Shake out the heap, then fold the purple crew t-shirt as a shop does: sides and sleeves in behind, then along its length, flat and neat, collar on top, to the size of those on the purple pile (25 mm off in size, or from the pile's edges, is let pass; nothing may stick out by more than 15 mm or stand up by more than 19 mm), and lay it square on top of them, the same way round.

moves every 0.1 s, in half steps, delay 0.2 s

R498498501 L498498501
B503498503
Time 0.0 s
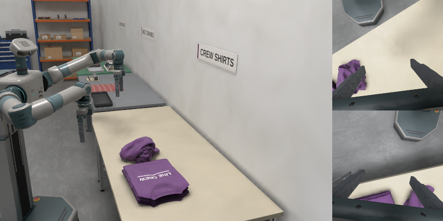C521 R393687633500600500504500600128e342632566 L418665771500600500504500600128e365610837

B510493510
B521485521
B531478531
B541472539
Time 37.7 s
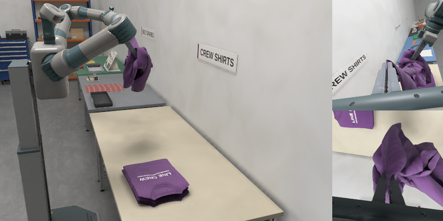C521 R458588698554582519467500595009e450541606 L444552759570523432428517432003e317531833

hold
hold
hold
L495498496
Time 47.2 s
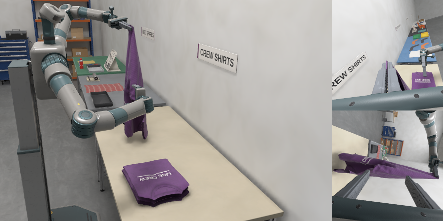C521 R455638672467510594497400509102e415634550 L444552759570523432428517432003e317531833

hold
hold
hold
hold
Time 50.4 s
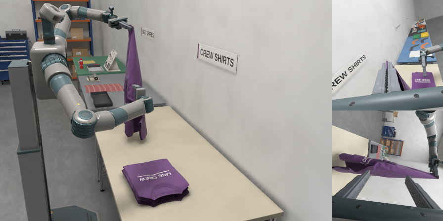C521 R455638672467510594497400509102e415634550 L444552759570523432428517432003e317531833

hold
hold
hold
hold
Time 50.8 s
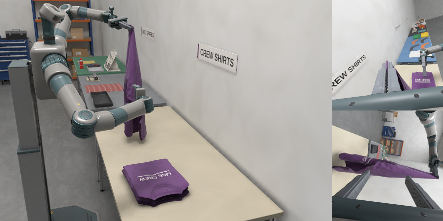C521 R455638672467510594497400509102e415634550 L444552759570523432428517432003e317531833

hold
hold
hold
hold
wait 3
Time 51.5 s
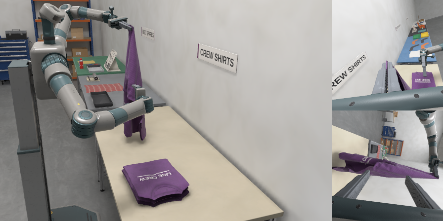C521 R455638672467510594497400509102e415634550 L444552759570523432428517432003e317531833

hold
hold
hold
hold
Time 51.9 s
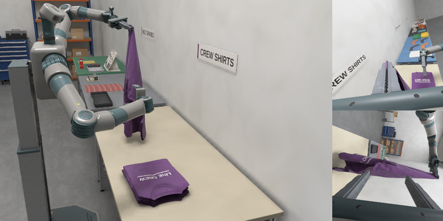C521 R455638672467510594497400509102e415634550 L444552759570523432428517432003e317531833

hold
hold
hold
hold
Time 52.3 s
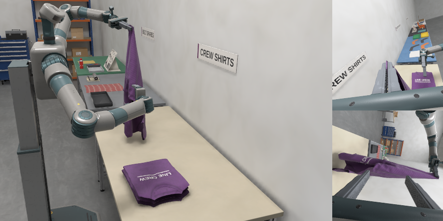C521 R455638672467510594497400509102e415634550 L444552759570523432428517432003e317531833

hold
hold
hold
hold
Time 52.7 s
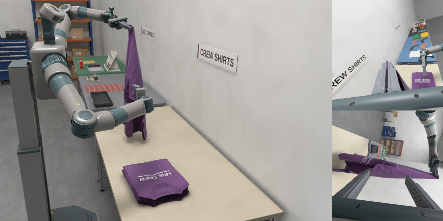C521 R455638672467510594497400509102e415634550 L444552759570523432428517432003e317531833

hold
hold
hold
hold
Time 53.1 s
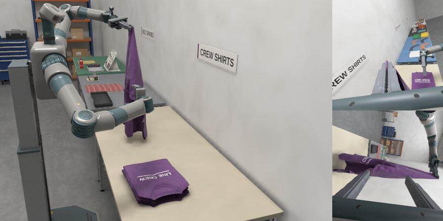C521 R455638672467510594497400509102e415634550 L444552759570523432428517432003e317531833

hold
R496502505500500504500
R495504512497500511500e505520513
R493510520496502521500e502534520
R492512527494504526496e501542522
R491516533493504533500e501538522
R490516535493506536496
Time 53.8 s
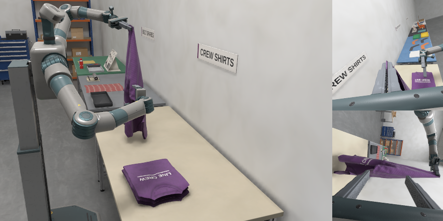C521 R455639673467509594502401511102e415636551 L444552759570523432428517432003e317531833

R489518538492506539500
R489518538492506539500
R489520538490504540500
R491520537492504539497
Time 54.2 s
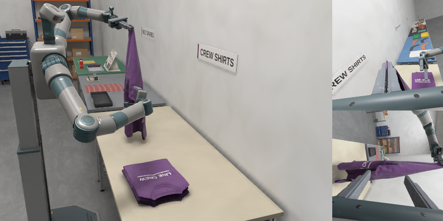C521 R453641678468507595522403514096e415641554 L444552759570523432428517432003e317531833

R491520537490506540500
R491520537492506539500
R491518537492506539500
R491520537492506539496
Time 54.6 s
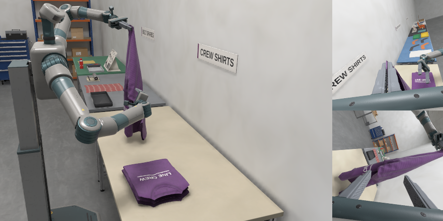C521 R452645685469504595543412518093e417643557 L444552759570523432428517432003e317531833

R491520537490506540500
R491520537490506540500
R491520537490504540500
R491520537492504539496e515510519
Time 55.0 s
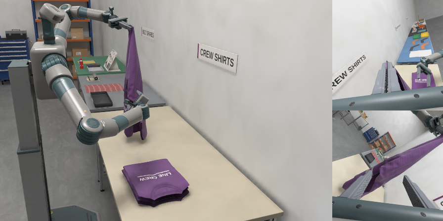C521 R451648691472502596562424520089e418646559 L444552759570523432428517432003e317531833

R491520537492506539500e515508519
R491520537492506539500
R491520537492506539500
R491520537492504539496
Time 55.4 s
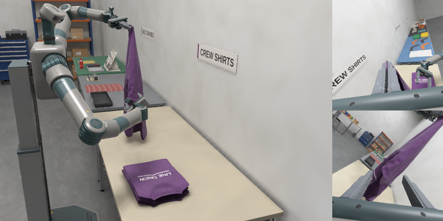C521 R450652697474501596578442522085e420647562 L444552759570523432428517432003e317531833

R493520536492506539500
R493520536490506540500
R493520536490506540500
R491520537490504540497
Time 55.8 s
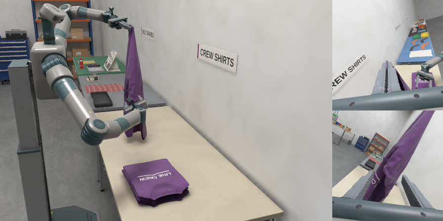C521 R449655703476500597590461522081e422649565 L444552759570523432428517432003e317531833

R491520537492504539500
R493518533493504536500
R494516526493504529500
R493512520494504522500
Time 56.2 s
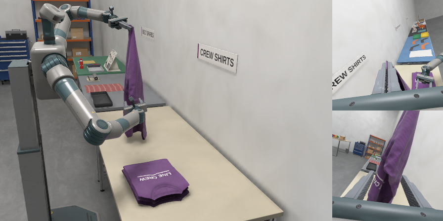C521 R448659710479500598596484521078e424651568 L444552759570523432428517432003e317531833

R495508512
R496502505498502505500
hold
hold
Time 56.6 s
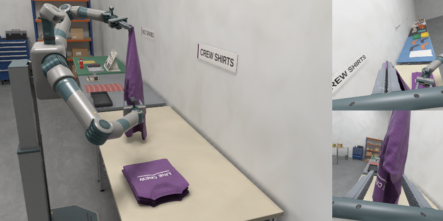C521 R447662714481500598598499519078e425652570 L444552759570523432428517432003e317531833

hold
hold
R491498500500506500500
R485498502500512500500
R474498503500520500500
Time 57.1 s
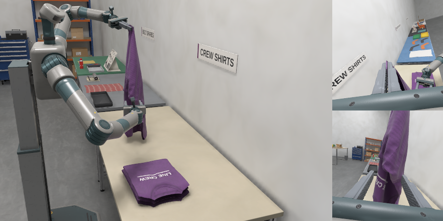C521 R448662714482500598598499518078e425652571 L444552759570523432428517432003e317531833

R466500505500526500500
R460500506500532500500
R456498506501536502500
R455498505500540500500
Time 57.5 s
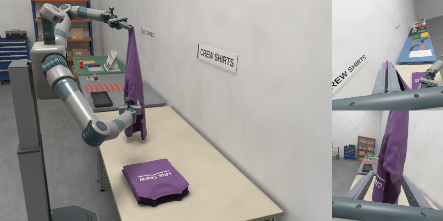C521 R444662715493500600600499507078e422653568 L444552759570523432428517432003e317531833

R454498503500540500500
R454498503500540500500
R452498504502538499500e450554514
R452498504503540501500
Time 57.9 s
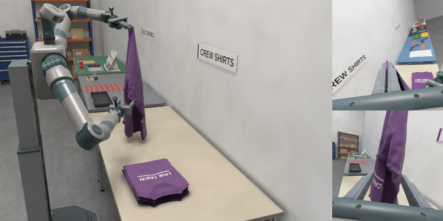C521 R437662716514500599599500486078e416656565 L444552759570523432428517432003e317531833

R453498501501540502500
R454498500500538500500
R459498500500534500500
R465498499500528500500
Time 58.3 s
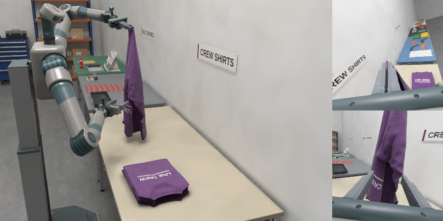C521 R429662717536500593593500464078e407665568 L444552759570523432428517432003e317531833

R472498499500524500500
R483498498
R490498499
hold
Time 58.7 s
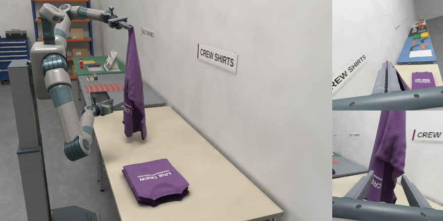C521 R424662717550500586586500450078e397675574 L444552759570523432428517432003e317531833

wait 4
R498498497
hold
hold
R498500497 L509486500497494499500
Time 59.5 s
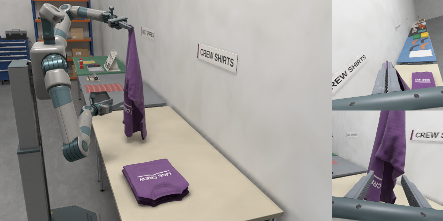C521 R423662717552500585585500448078e394678576 L444552759570523432428517432003e317531833

L522474502495488498500
L532464505492484498500
L539458508489480497500
L543456511489478497500
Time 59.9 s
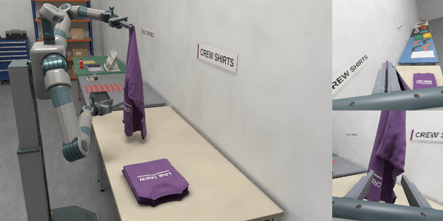C521 R423662717552500585585500448078e394677576 L446550760572521434431516430003e317531832

L545454511486478496500e518478483
L546454513486476496500e522476481
L548454517487474498500e523478483
L546452518487472498500e524482486
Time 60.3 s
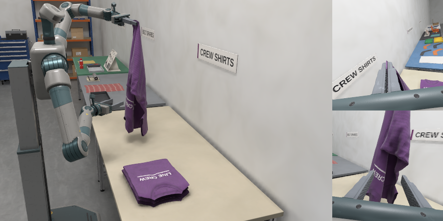C521 R423662717552500585585500448078e394677576 L454544761579516442440513421003e320528830

L547452519486472499500
L547454522486470499500
L545456523486470499500
L543458524484468500500e535500497
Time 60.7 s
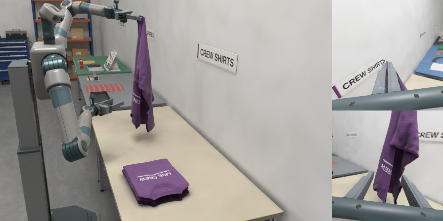C521 R423662716552500585585500448078e394677576 L462536765587512453452506412003e323524827

L541462525484468500500e539506501
L540466526483466503500e543510503
L538470527484466504500e547508502
L533474527484466504500e547508499
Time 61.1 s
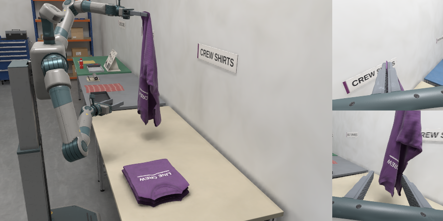C521 R423662716552500585585500448078e394677576 L470530769594509468468498405003e328522826

L531478526485466506500e548506496
L525484525485466506500e549504493
L523488524484466509500e549500489
L517496523484466509500e550498486
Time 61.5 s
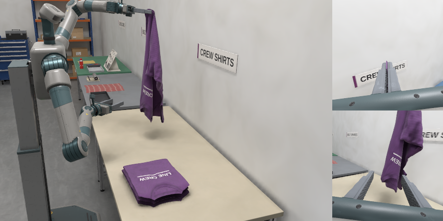C521 R423662716552500585585500448078e394677576 L476526774598510486487489401003e334523825

L513500520485464511500e549494482
L508504518486464512500
L504510516487466514500
L497514511487466514500
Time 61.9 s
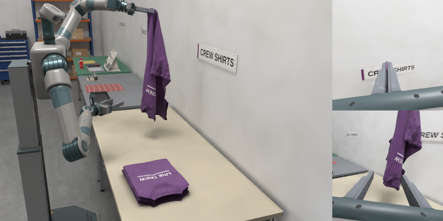C521 R423662716552500585585500448078e394677576 L479526778599516504507481402003e341523823

L493520508488468516500
L487522505489468517500
L484526504490468519500
L479530500490470519500
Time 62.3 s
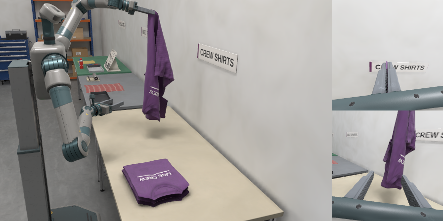C521 R423662716552500585585500448078e394677576 L479529780595525520526475407003e346518817

L476532497491470521500e523464446
L469534494492472523500
L466534492492472523500e528476455
L461534487494474522500e534488467
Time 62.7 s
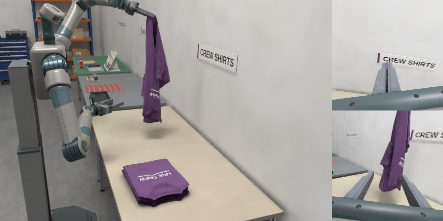C521 R423662716552500585585500448078e394677576 L477534780587537534544474414003e350513810

L460534486495474524500e535492469
L457534485495476524500e531488465
L456532483497478524500e523482460
L454530482497480524500e518482458
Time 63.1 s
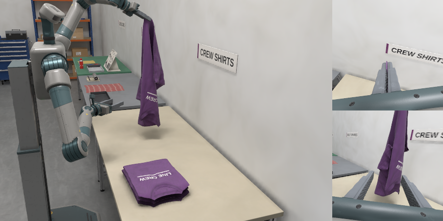C521 R423662716552500585585500448078e394677576 L471540778576548544559478423003e354509804

L451526482499480523500
L451524482498482522500
L453522481498482522500
L454522480498484522500
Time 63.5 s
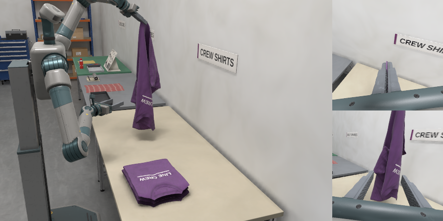C521 R423662716552500585585500448078e394678576 L464545776563558551570485430003e357507797

L455518481500486521500
L458516482501488518500
L461512483500490516500
L471508489500492512500
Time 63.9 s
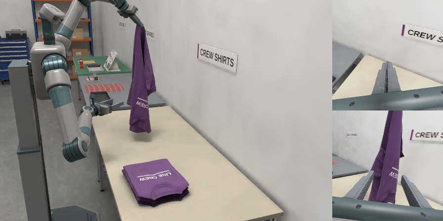C521 R424662716552500585585500448078e394678576 L457549772551565556577494437003e359504792

hold
hold
hold
hold
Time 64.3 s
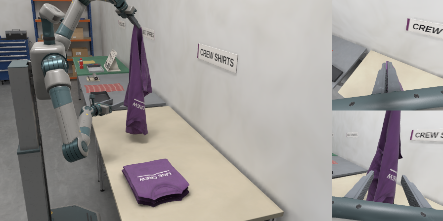C521 R423662716552500585585500448078e394678576 L453551770545568558580498440003e360503789

hold
hold
L496498505
hold
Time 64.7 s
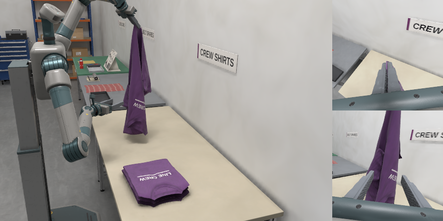C521 R423662716552500585585500448078e394678576 L453551771545568558580499440003e360503788

hold
hold
hold
hold
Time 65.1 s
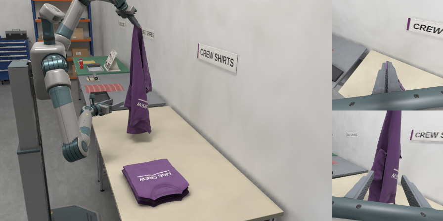C521 R423662716552500585585500448078e394678576 L453551771545568558580499440003e360503789

hold
hold
hold
hold
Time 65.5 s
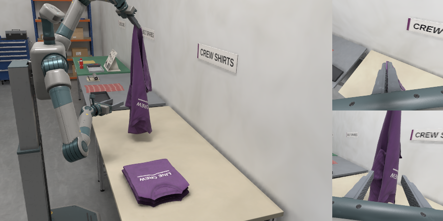C521 R423662716552500585585500448078e394678576 L453551771545568558580499440003e360503789

hold
hold
hold
hold
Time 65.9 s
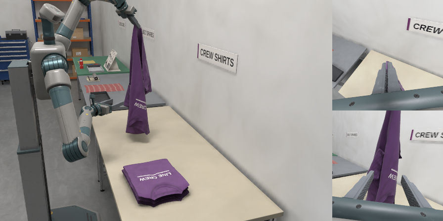C521 R423662716552500585585500448078e394678576 L453551771545568558580499440003e360503789

hold
hold
hold
hold
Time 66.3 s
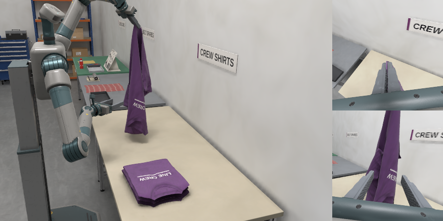C521 R423662716552500585585500448078e394678576 L453551771545568558580499440003e360503789

hold
hold
hold
hold
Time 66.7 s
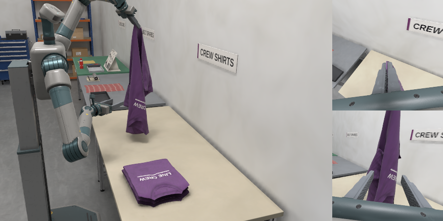C521 R423662716552500585585500448078e394678576 L453551771545568558580499440003e360503789

hold
hold
hold
hold
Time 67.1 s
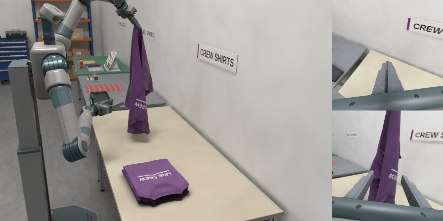C521 R423662716552500585585500448078e394678576 L453551771545568558580499440003e360503789

hold
hold
hold
hold
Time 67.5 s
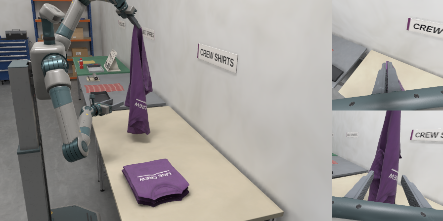C521 R423662716552500585585500448078e394678576 L453551771545568558580499440003e360503789

hold
hold
hold
hold
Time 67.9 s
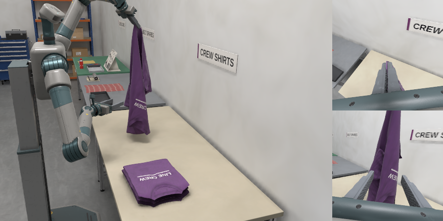C521 R423662716552500585585500448078e394678576 L453551771545568558580499440003e360503789

hold
hold
hold
hold
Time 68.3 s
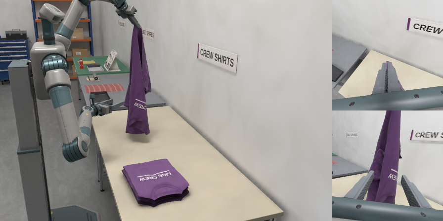C521 R423662716552500585585500448078e394678576 L453551771545568558580499440003e360503789

hold
hold
hold
hold
